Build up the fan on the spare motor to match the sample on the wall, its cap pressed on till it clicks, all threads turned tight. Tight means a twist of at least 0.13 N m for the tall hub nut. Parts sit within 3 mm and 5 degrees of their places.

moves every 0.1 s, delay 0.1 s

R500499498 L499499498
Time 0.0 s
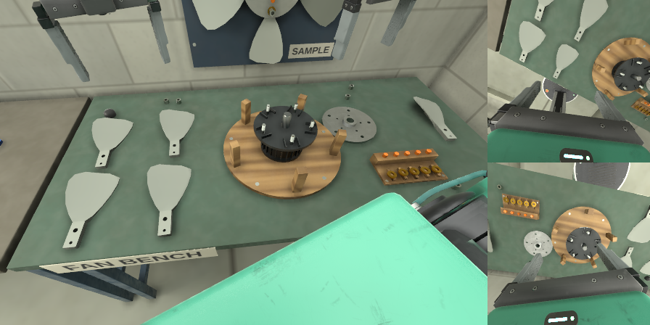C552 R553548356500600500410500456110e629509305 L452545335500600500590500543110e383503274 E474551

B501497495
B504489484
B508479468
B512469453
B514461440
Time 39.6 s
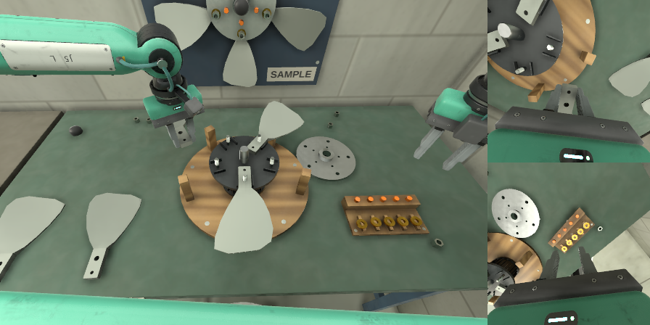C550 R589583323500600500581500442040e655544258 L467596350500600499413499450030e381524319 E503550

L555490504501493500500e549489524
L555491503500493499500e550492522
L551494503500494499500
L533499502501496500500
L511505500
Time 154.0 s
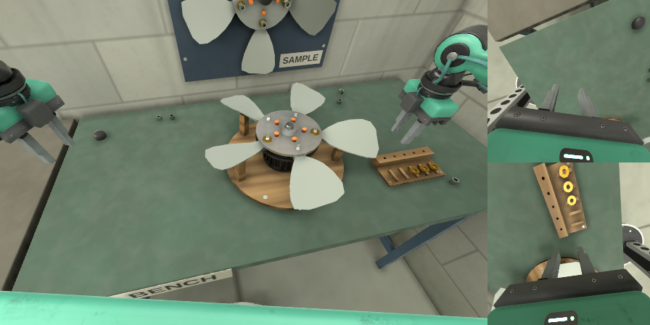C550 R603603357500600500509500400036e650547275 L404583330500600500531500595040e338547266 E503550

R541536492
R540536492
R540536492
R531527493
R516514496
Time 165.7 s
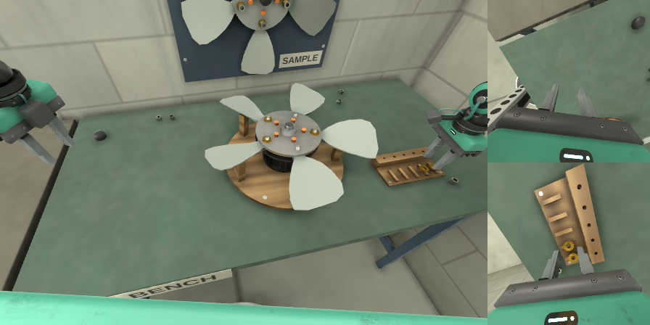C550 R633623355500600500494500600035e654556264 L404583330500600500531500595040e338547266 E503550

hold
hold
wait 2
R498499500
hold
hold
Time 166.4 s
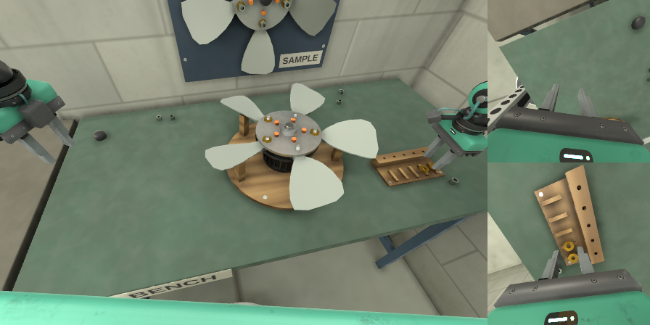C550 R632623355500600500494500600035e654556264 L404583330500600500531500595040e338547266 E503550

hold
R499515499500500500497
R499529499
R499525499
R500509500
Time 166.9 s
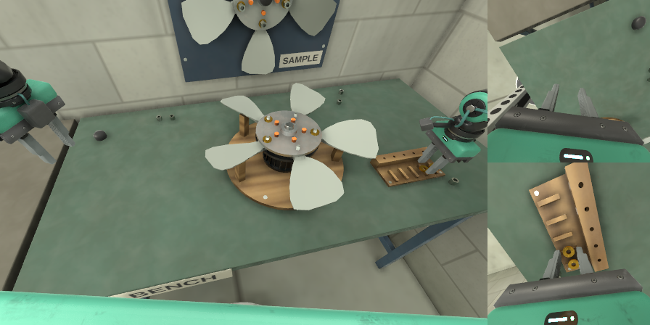C550 R632631355500600499494501600032e654558265 L404583330500600500531500595040e338547266 E503550

hold
R500500499501500500468
hold
R500500499500500500500
hold
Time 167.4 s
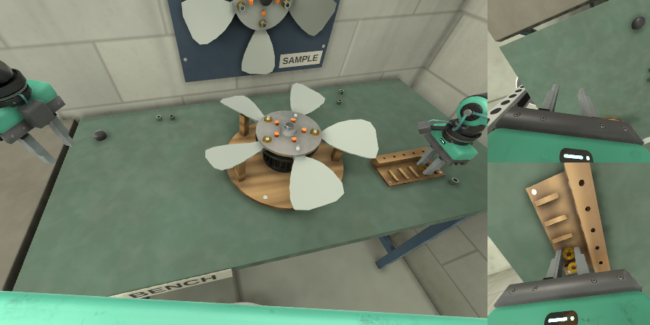C550 R632631355500600500494500600023e654558265 L404583330500600500531500595040e338547266 E503550

hold
hold
R500493499
R498484500
R490469502500498500500
R479460505500497500500
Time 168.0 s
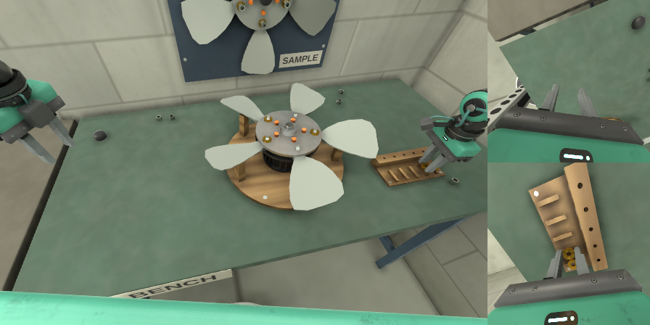C550 R630625355500600500493500600023e654556265 L404583330500600500531500595040e338547266 E503550

R468460509500495500500e493487516
R460464512500494500500
R457467513500493500500
R456469512500493500500
R456469513500493500500
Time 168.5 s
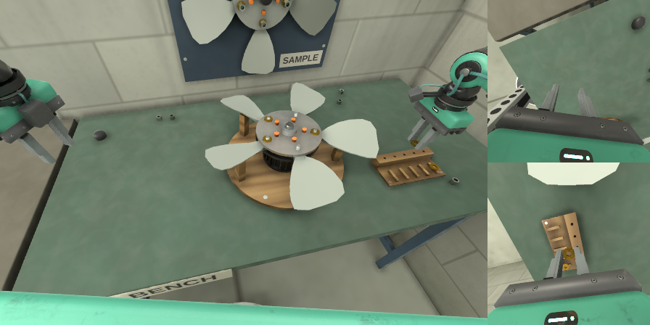C550 R611607362500600500483500599023e650551275 L404583330500600500531500595040e338547266 E503550

R456470513500493500500
R455474514500493500500e480487532
R452481514500493500500e477488534
R451489515500492500500e476492533
R448495515500492501500e473497535
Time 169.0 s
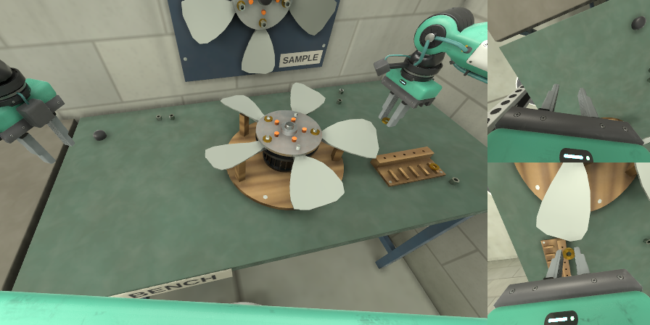C550 R587595370500600500470500595023e639545292 L404583330500600500531500595040e338547266 E503550

R449499515500492501500e471497534
R449499515500492500500
R448498515501492500500
R448498515501492500500
R448499516501492500500
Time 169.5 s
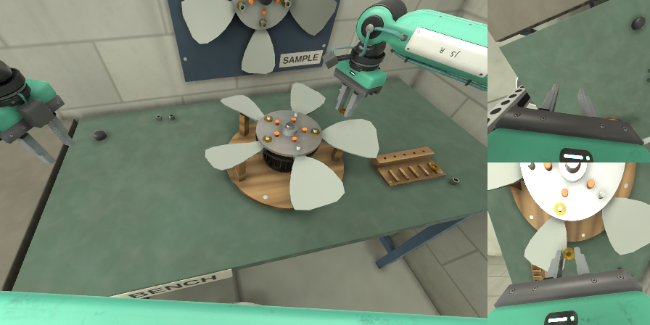C550 R560595378500600500457500590023e623543309 L404583330500600500531500595040e338547265 E503550

R449498516500492500500
R449498516500492501500
R452499514501492501500
R470503508501495500500
R490507502
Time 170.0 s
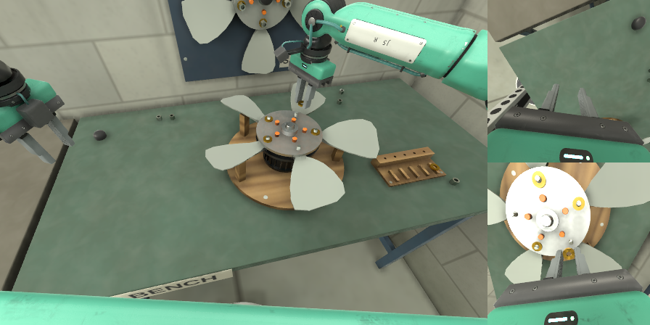C550 R536595385500600499445501584023e605543321 L404583329500600500531500595040e339547265 E503550

R501507499
R503505499
hold
hold
hold
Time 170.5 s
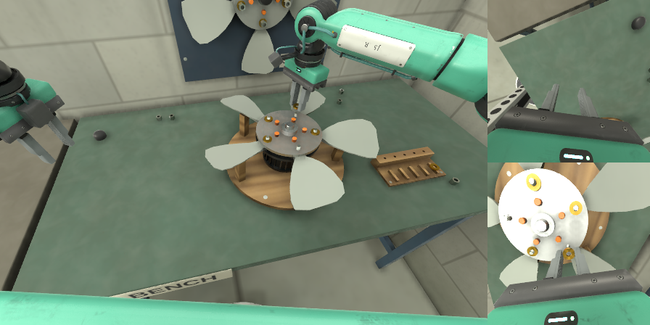C550 R535598386500600500445500584023e604545321 L404583329500600500531500595040e338547265 E503550

hold
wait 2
R502499498
R503499498
hold
hold
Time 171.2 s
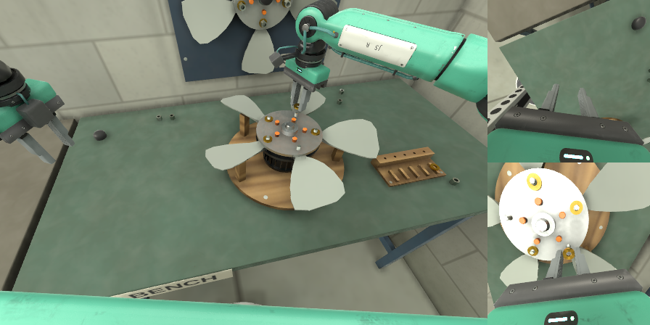C550 R536598386500600500445500584023e605545321 L404583329500600500531500595040e338547265 E503550

hold
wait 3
R500506498e498499501
R500512497e499503501
R500513498
R501511499
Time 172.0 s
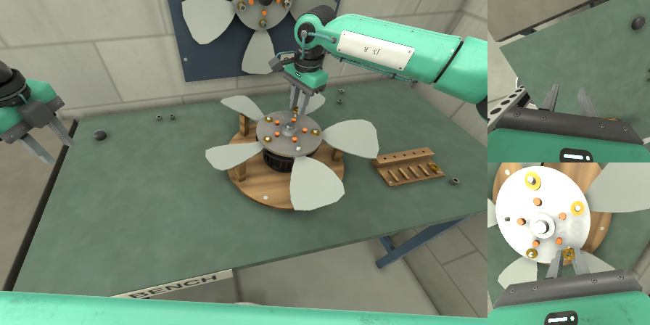C550 R536602385500600500445500584023e605546321 L404584329500600500531500595040e338547265 E503550

R501510499
R501510499
R501506499
hold
hold
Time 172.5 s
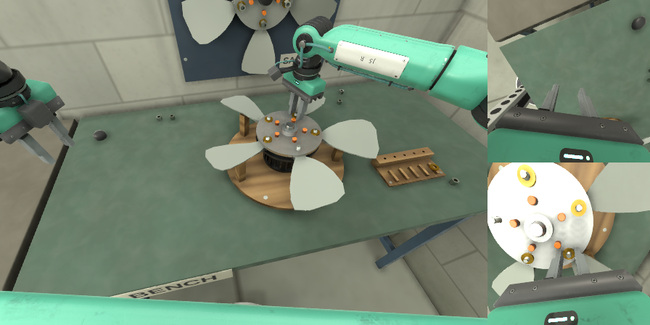C550 R536606385500600500445500584023e605548321 L404583329500600500531500595040e338547265 E503550

R501501499500500501510
R501501499500500501506
hold
R501501499500500500500
hold
hold
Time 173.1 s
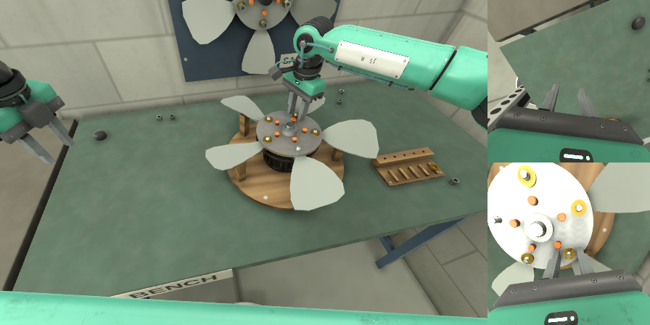C550 R536606385500600500445500584030e605548322 L404583330500600500531500595040e338547265 E503550

R501496499
R501488499
R510479496500500500504
R526474491500501500500
R542479487500502500500
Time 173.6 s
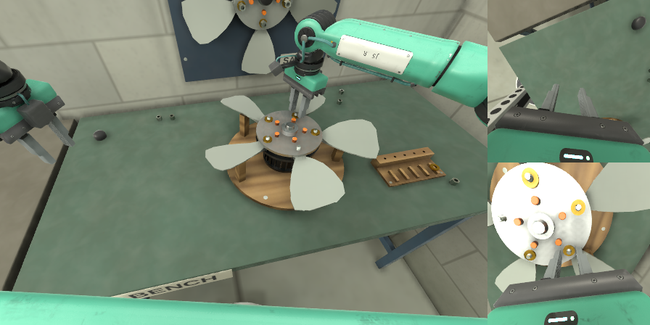C550 R538600384500600499445501584033e609545319 L404584329500600500531500595040e339547265 E503550

R552488485500503501500
R555497484500503500500
R555499484500503500500
R554499484500503500500
R554499484500503500500e532500469
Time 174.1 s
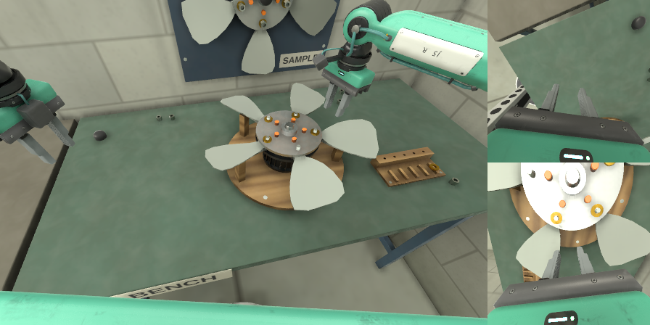C550 R565596377500600500450500587033e628545304 L404583330500600500531500595040e338547265 E503550

R556500484500504500500
R556499484500503500500
R555502484499503500500
R554508485499503500500
R551515485500503500500
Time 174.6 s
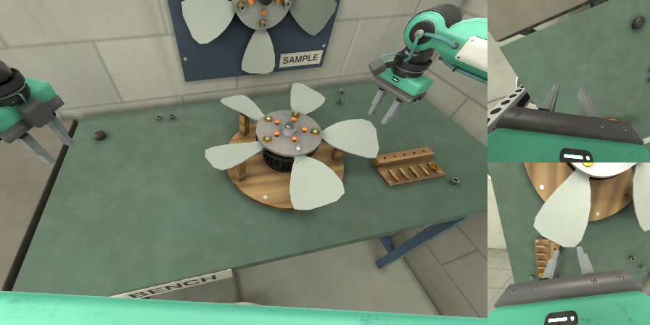C550 R593596369499600500455500589033e643547287 L404583330500600500531500595040e338547265 E503550

R549522486500503499500
R548526486500503499500e515508474
R547528486500503500500
R547528486500503500500
R548529486500503500500
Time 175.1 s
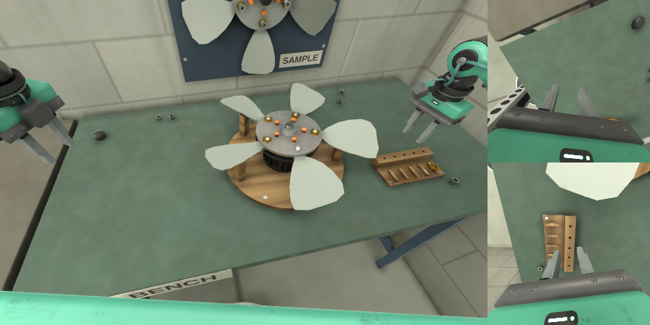C550 R619609362499600500460500591033e651552272 L404583330500600500531500595040e338547265 E503550

R547528487501503500500
R547528487501503499500
R537522489500502499500
R518510494
hold
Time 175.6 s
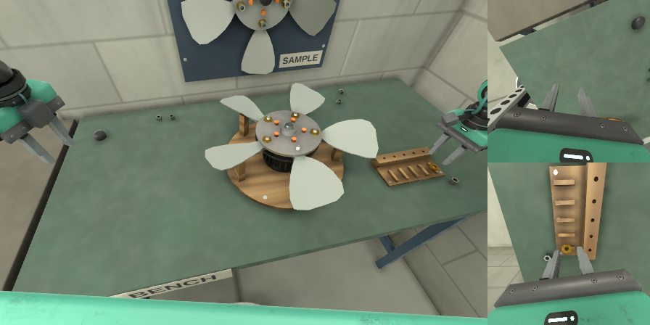C550 R640623357500600500464500593033e654556264 L404583330500600500531500595040e338547266 E503550

hold
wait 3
R500499499
hold
R499499500
R498499500
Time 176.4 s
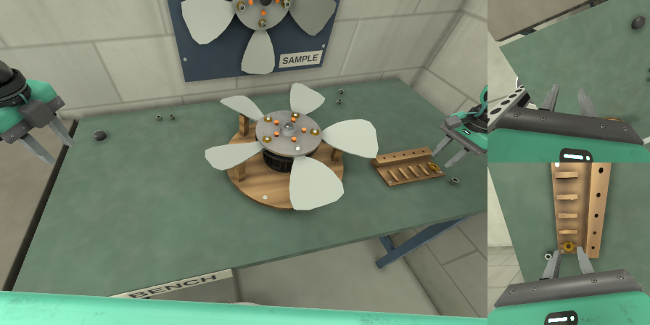C550 R641623357500600500464500593033e654556264 L404583330500600500531500595040e338547266 E503550

hold
hold
hold
R500515498
R500528498
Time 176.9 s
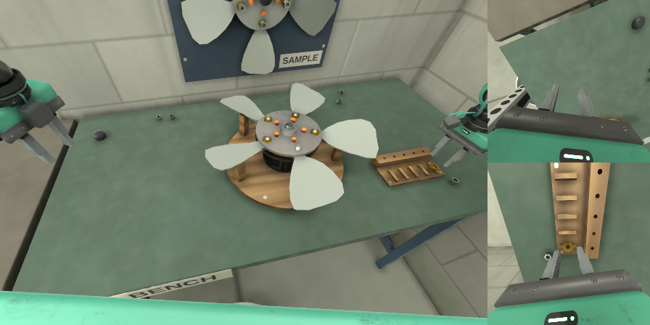C550 R640625357500600500464500593033e654557265 L404583330500600500531500595040e338547266 E503550

R500524499
R500509500
hold
R499500499500500500467
hold
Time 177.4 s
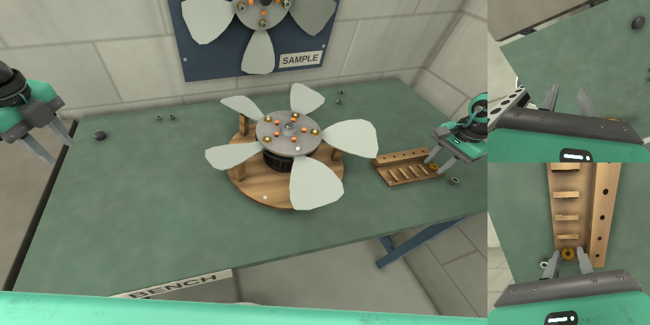C550 R640631357500600500464500593032e654558265 L404583330500600500531500595040e338547266 E503550

hold
hold
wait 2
R499493499e500495501
R497484499
R488469498501497500500
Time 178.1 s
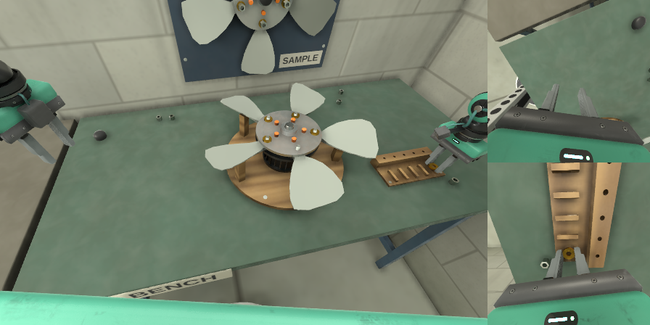C550 R640630357500600499464501593023e654557265 L404583330500600500531500595040e338547266 E503550

R476460497500494500500
R463460497500492500500
R454467497500490500500
R450471497500489500500
R449471496499489500500e493489517
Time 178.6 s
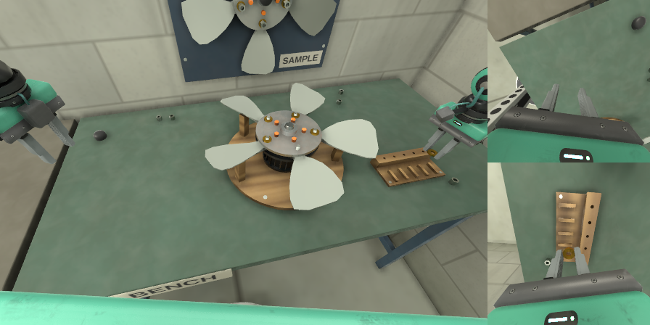C550 R624612356500600500452500588023e653553267 L404583330500600500531500595040e338547266 E503550

R450471496499489501500
R450471496500489501500
R449473496500488500500
R447477496500488500500
R445486497500488500500e484492529
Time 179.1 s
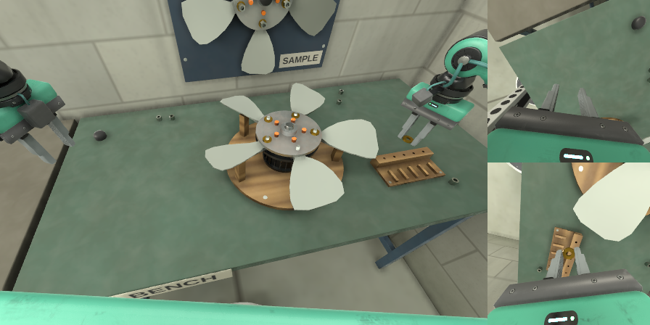C550 R597598355500600500435500576023e648548278 L404583330500600500531500595040e338547266 E503550

R444494496500488500500e482491530
R443498496499487501500
R443498496500487501500
R443498496500487500500
R443499496500487500500
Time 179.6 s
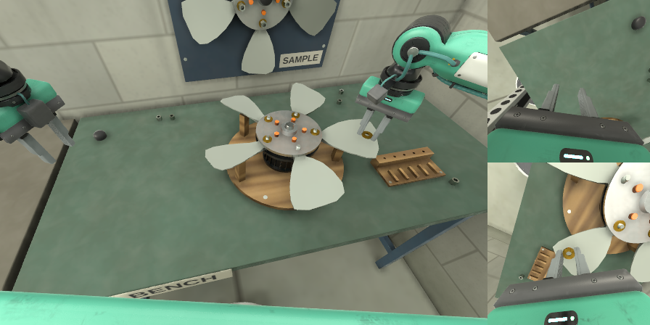C550 R568595353500600500420500560023e638545294 L404583330500600500531500595040e338547266 E503550

R443499496500487501500e467494535
R443499496500487501500
R443498496500488500500
R448499496500489500500
R466503497501492501500
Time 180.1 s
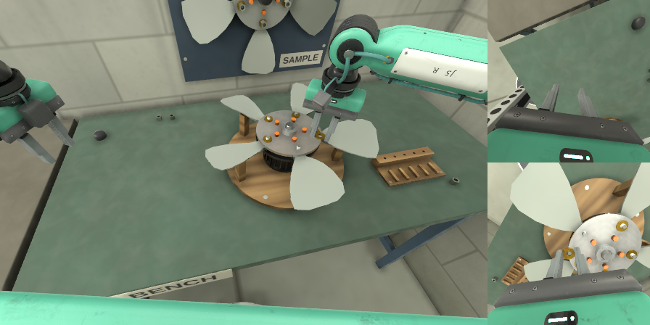C550 R538595352501600499408501540023e620542312 L404583330500600500531500595040e338547266 E503550

R488507498
R501507499
R504504499
hold
R500500499
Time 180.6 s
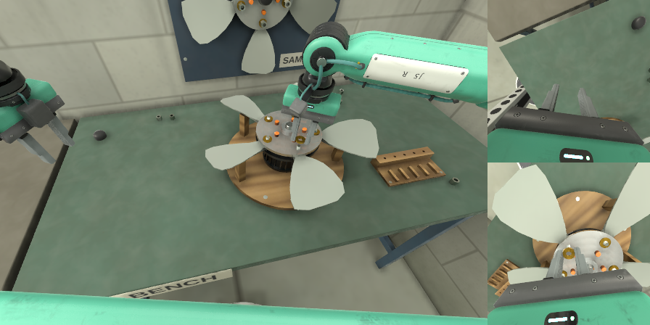C550 R532598351500600500406500535023e618544313 L404583330500600500531500595040e338547265 E503550

hold
hold
hold
hold
R502499499
hold
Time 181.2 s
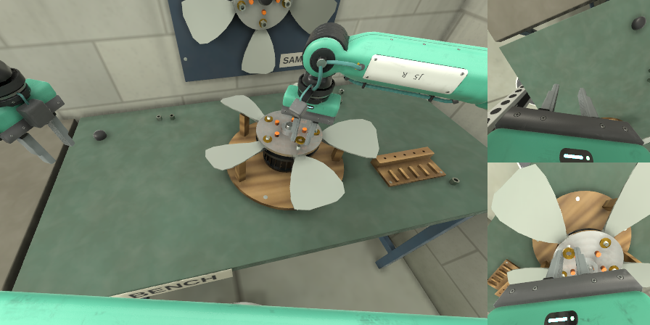C550 R532598351500600500406500535023e618544313 L404583330500600500531500595040e338547265 E503550

hold
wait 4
R501506498
R501512499499500499500
R501513499
R501511499500500500500
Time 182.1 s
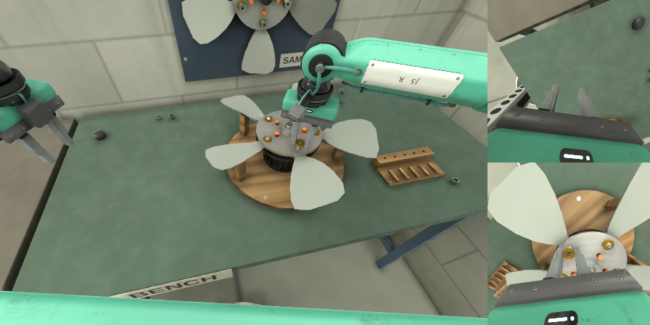C550 R532602351501600499406501535023e618546313 L404583330500600500531500595040e338547265 E503550

R501510499
R502510499
R501506499
R501502499
hold
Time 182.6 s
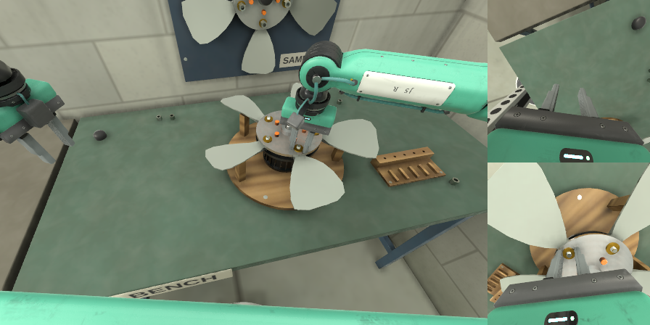C550 R532605351500600500406500535023e618548313 L404583330500600500531500595040e338547266 E503550

hold
R501501499500500500510
R501501499500500500506
hold
hold
R501496499e499494500
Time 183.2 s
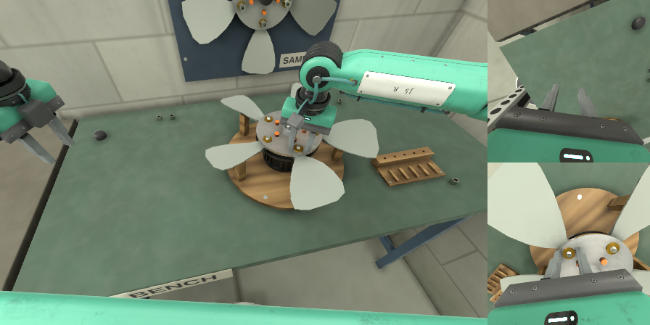C550 R532605352500600500406500535029e618548313 L404583330500600500531500595040e338547266 E503550

R501488499e499492500
R509479498500504500500e505489495
R525475496500510500500
R541480495500516500500
R550489495500520500500
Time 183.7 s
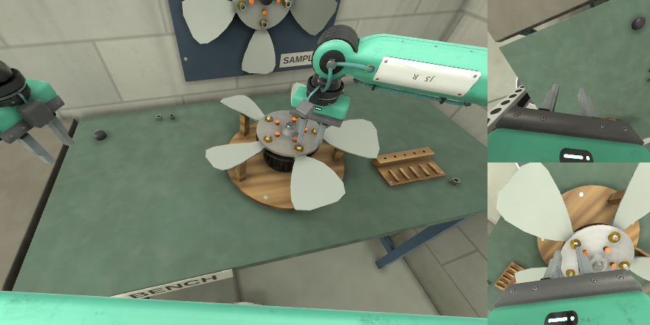C550 R542597351500600500412500547029e625543307 L404583330500600500531500595040e339547265 E503550

R555496496500522500500
R555499496500522500500
R555499495500523500500
R555500494500523500500e527501464
R555500495500522500500
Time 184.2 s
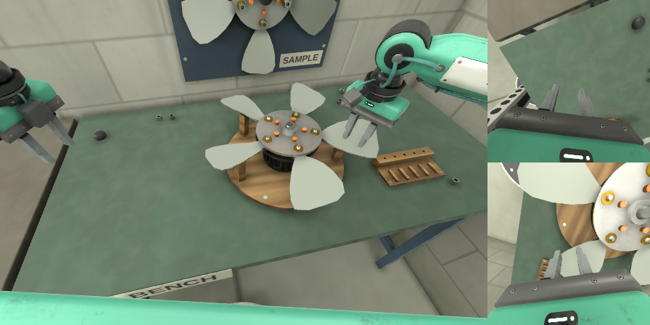C550 R570596349500600500438500578029e642545288 L404583330500600500531500595040e338547265 E503550

R555499495500522500500
R554501495500522500500
R554503496500522500500
R554508496500522499500
R551515496500521499500
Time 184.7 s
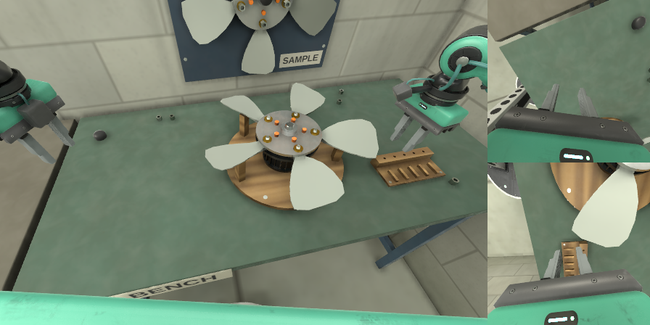C550 R598598347500600500473500596029e652549270 L404583330500600500531500595040e338547266 E503550

R550521496500521500500
R550523495500521500500
R549523495500520500500e507506477
R548522496500520500500e505502481
R549522497500520499500
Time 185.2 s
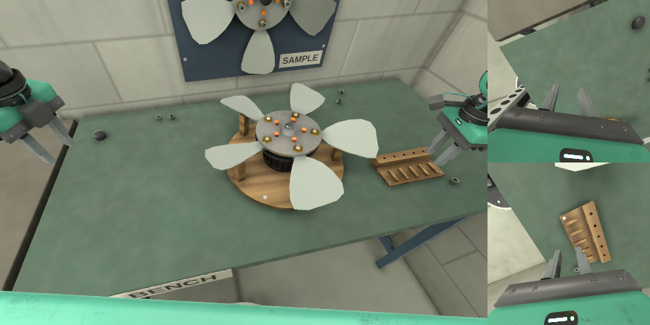C550 R624609345499600500510501599029e656552257 L404583330500600500531500595040e338547266 E503550

R550522496500520499500
R549523495500520500500
R549522496501520500500
R539520496501516499500
R519515498500508499500
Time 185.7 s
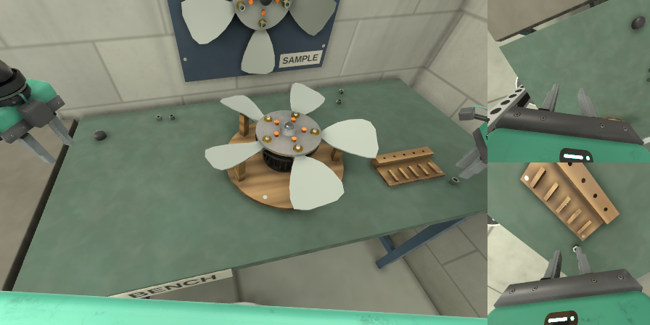C550 R648621343499600500543500590029e658555250 L404583330500600500531500595040e338547266 E503550

R504509500
R499505500
R499502499
R499500499501500500500
R499499499
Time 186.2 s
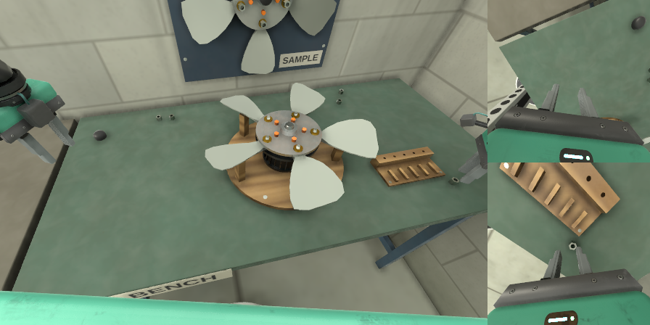C550 R650625343500600500545500589029e658556250 L404583330500600500531500595040e338547266 E503550

hold
hold
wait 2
R498498499
hold
hold
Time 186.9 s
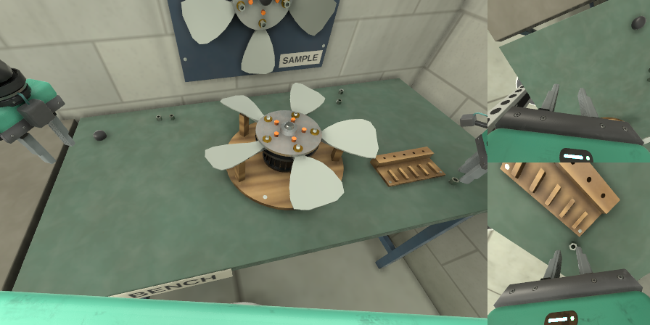C550 R649624343500600500545500589029e658556250 L404583330500600500531500595040e338547266 E503550

hold
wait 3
R500500500500513500500
R501501501500525500500
R501502502500526500500
R501501501500521500500
